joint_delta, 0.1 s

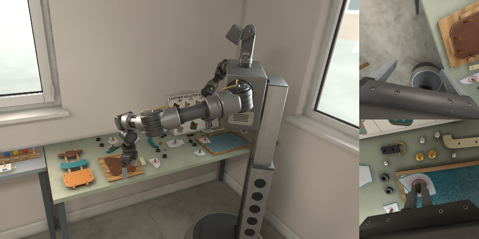R joints 48 80 -100 128 -49 -35 -7, 215 -439 100, 0 0 -100, -73 -68 0, 12. L joints 75 27 -97 70 -73 -8 133, 577 259 132, 0 0 -100, 0 -100 0, 110. Torso joints 839. Base. Camera 157 1405 970, 13 -90 -41, -98 -17 5

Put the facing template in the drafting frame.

R408592460490686510372488 L500500500499500500499500 B500500500
